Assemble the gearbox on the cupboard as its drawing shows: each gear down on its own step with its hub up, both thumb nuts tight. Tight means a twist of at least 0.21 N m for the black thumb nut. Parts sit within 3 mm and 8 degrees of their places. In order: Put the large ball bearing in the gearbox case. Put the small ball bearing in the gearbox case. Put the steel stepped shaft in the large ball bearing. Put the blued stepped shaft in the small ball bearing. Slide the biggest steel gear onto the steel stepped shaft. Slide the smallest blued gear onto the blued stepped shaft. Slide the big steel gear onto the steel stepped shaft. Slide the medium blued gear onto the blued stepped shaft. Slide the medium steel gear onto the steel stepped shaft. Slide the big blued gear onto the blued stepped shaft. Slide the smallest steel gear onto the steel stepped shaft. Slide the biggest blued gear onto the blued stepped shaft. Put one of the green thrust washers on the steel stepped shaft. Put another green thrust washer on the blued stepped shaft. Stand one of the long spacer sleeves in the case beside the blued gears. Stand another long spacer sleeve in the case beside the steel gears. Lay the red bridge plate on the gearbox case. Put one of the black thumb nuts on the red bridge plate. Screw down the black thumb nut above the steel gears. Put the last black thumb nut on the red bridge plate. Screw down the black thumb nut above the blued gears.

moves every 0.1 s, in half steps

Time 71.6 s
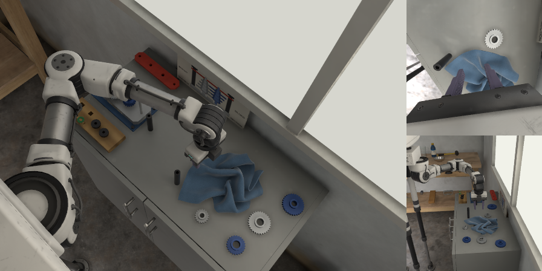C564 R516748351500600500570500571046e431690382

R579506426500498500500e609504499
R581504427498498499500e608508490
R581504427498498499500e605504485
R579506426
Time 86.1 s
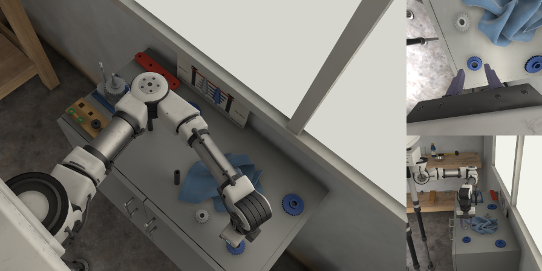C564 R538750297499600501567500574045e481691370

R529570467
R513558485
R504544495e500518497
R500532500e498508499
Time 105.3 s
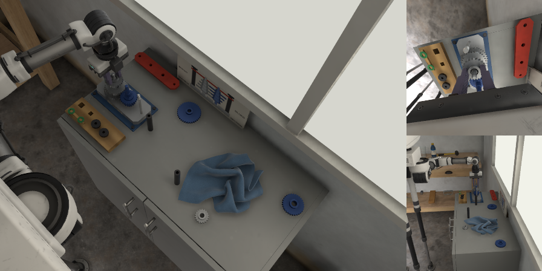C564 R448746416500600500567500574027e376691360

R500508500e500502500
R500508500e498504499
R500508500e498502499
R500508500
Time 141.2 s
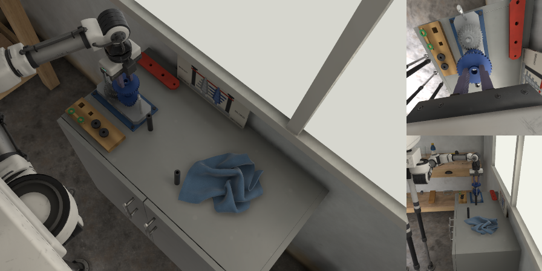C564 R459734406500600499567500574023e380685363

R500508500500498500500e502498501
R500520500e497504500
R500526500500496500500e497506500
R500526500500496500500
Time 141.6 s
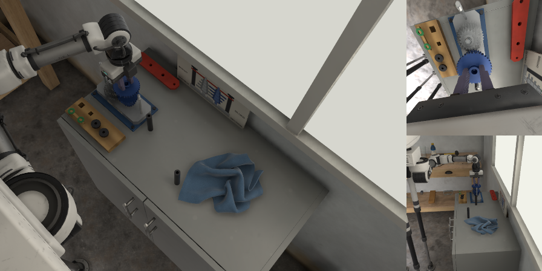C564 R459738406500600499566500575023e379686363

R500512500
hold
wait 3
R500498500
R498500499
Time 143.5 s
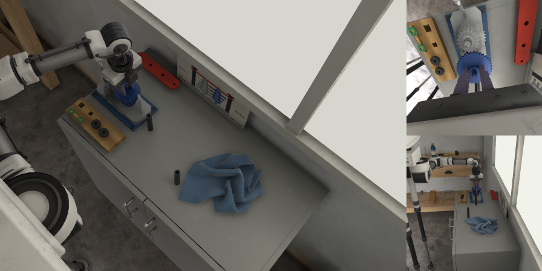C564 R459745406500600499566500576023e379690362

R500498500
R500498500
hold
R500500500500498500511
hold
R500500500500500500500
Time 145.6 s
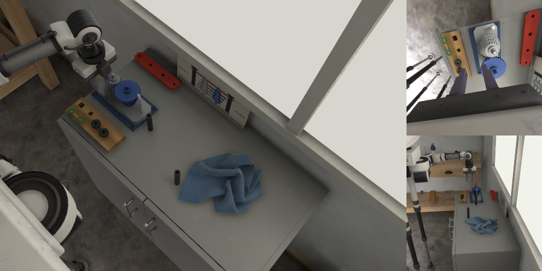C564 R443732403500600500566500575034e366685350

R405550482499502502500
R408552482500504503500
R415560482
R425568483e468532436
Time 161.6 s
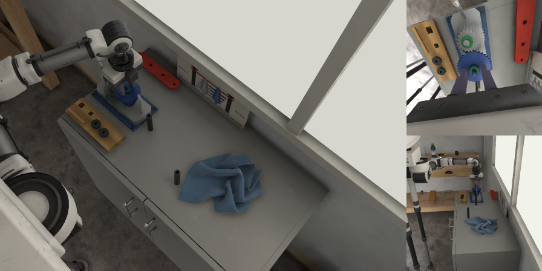C564 R459743406499600500567501574031e380692363

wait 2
R500490500
R501476498
R508460488
R516450472
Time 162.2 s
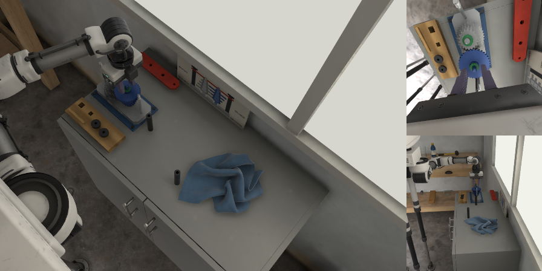C564 R460739405499600500567501574031e380690363

R533452446
R549462424e514478512
R558478410e518484516
R561492407e524490518
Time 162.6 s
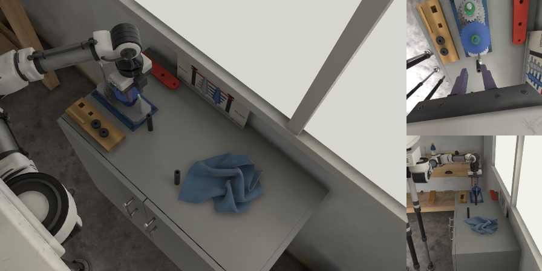C564 R468731390499600500567501574031e383685365

R559502406e533500523
R559506406498500499500e539502525
R559510406e545500528
R559514406500500497503e556500530
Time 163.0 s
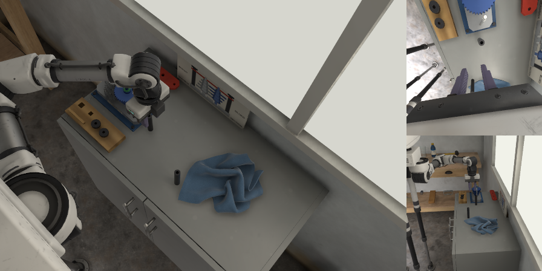C564 R480732370499600500567501574031e391685370

R559514406e565500532
R561516407e574502534
R558524410e585504533
R554530415e585506530
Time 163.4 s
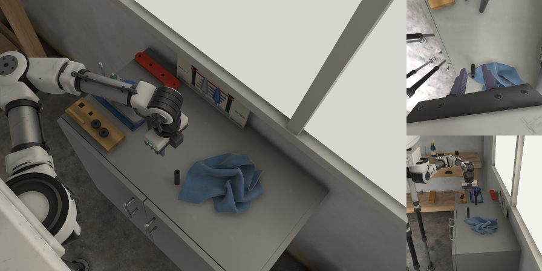C564 R492735351500600500567500574034e406685377

R540536434
R524540460
R511536484
R504528495
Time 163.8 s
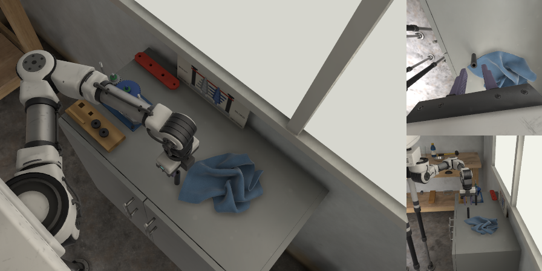C564 R498742341500600500567500574034e416688380

R500516500
hold
R500500500
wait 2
R500508500
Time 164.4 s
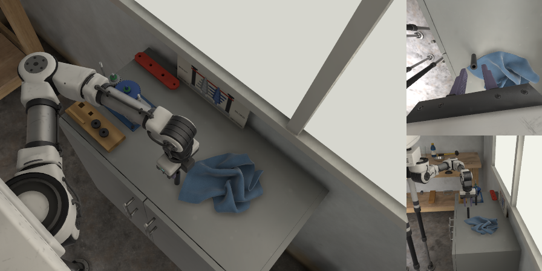C564 R498745341500600500567500574034e416690380

R500520500
R498534499
R497544500
R497538500
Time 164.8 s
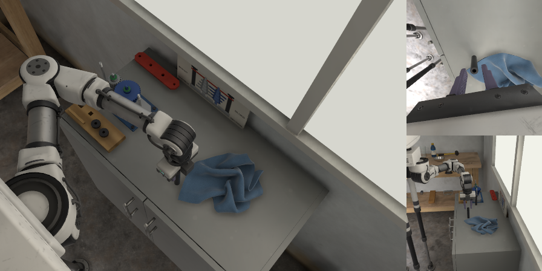C564 R498751341500600500567500574034e416693380

R500526500
R500512500
R500504500
hold
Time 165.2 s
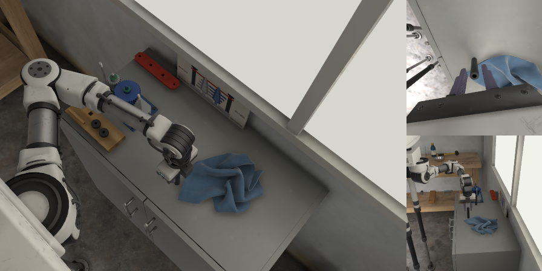C564 R498755341500600500567500574034e416695379

R500500500500500500466
hold
hold
hold
hold
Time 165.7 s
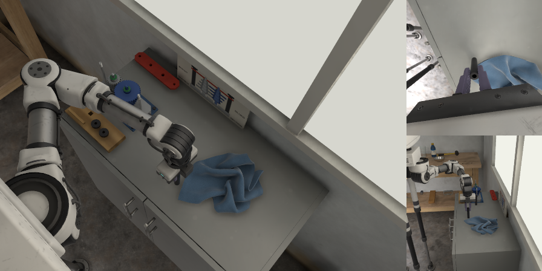C564 R498755341500600500567500574017e416695379

hold
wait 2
R500490500
R497480503e500482500
R490466518
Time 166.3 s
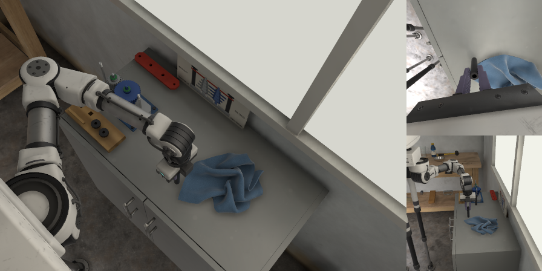C564 R498752341500600500567500574017e415694380

R480456536
R470446556
R461440570
R458440577
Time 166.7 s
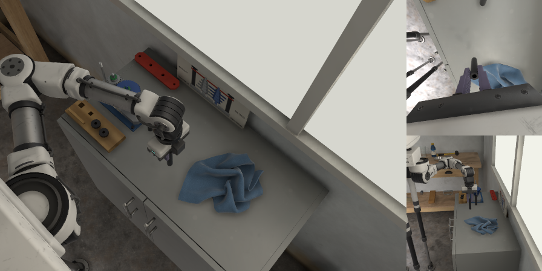C564 R491741354500600500567500574017e405688377

R456442579
R458442580e450468475
R457442581e457468476
R455444580e461476477
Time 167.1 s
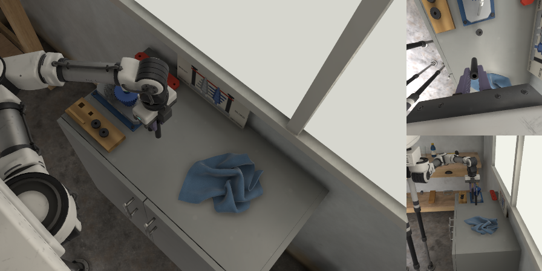C564 R484730369500600500567500574017e393682372

R455446580e464470477
R458446580e468444475
R456448579e477444478
R459452575e485466484
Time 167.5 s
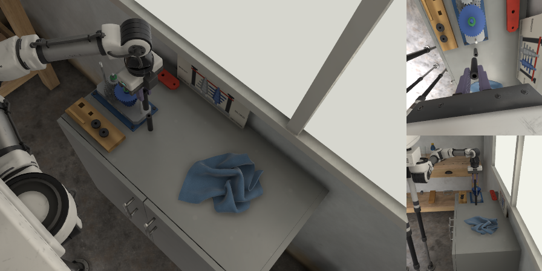C564 R474718388500600500567500574017e387673367

R464464567e489488491
R475486547e495496496
R484504528
R492514512
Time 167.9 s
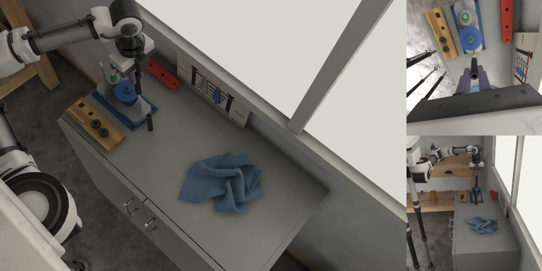C564 R469716397500600500567500574017e385672366

R499516504
R500512500
R500506500
hold
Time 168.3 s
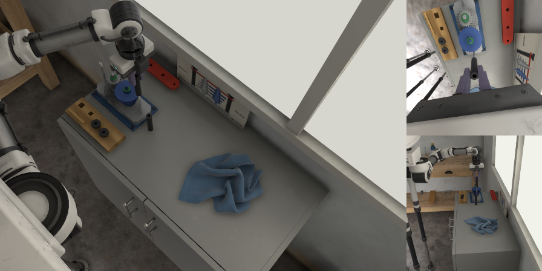C564 R469718397500600500567500574017e385674366

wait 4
R500500500
R500502500
R499506502
R499508502
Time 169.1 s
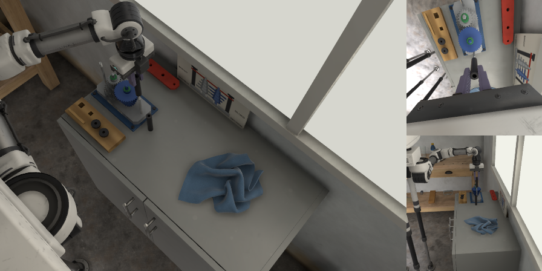C564 R469719397500600500567500574017e385674366

R500508500
R500510497
R498510499
R500510500
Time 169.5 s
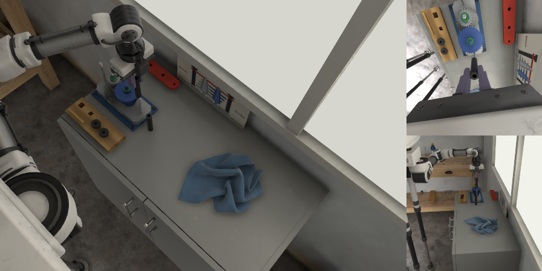C564 R469721397500600500567500574017e384675366

R502506501
hold
R500500500
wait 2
R500510500
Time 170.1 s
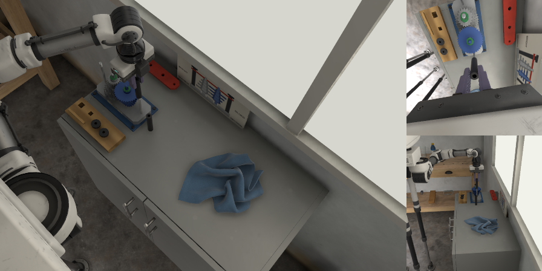C564 R469722397500600500567500574017e384676366

R500526500
R500548500e496518499
R500566500
R499574502
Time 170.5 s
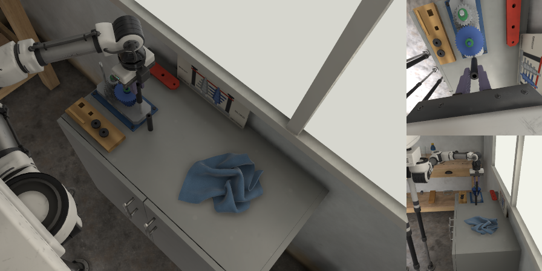C564 R469731397500600500567500574017e384680366

R499574502
R500564500
R500550500e498522499
R500532500e502508504
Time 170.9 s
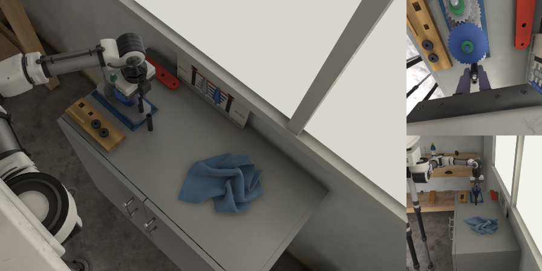C564 R469745397500600500567500574017e383688366

R500520500
R500510500
R500504500
hold
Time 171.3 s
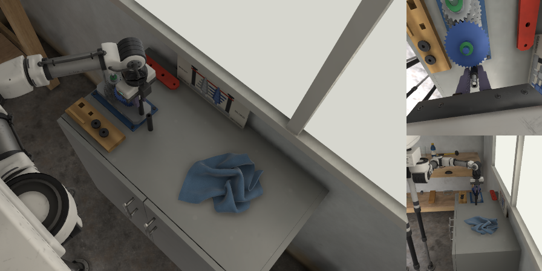C564 R469748397500600500567500574017e383689366

R500502500
hold
hold
R500500500
hold
hold
hold
R500500500500500500513
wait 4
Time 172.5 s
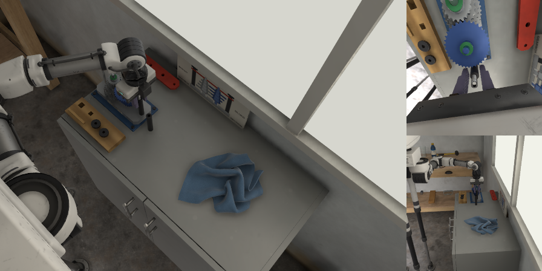C564 R469748397500600500567500574030e383689366

hold
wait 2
R500490500
R500478500
R500456500
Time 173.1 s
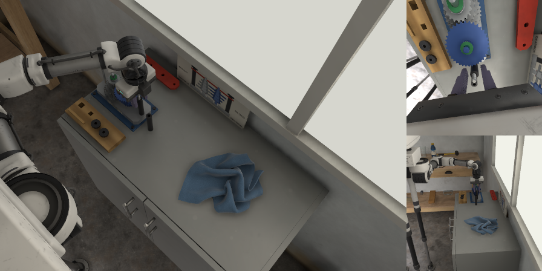C564 R469746397500600500567500574030e383688366

R500438497
R506442490
R514460480499500502503e510474506
R527488465e513482509
